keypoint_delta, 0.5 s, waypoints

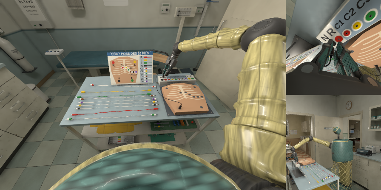R 216 518 762, -31 93 -21, 53 -2 -85, 14. Base. Head -8 47. Camera 1455, 0 73 68, 100 0 0

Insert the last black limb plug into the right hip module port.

R494508497507499488493500511 B500500500
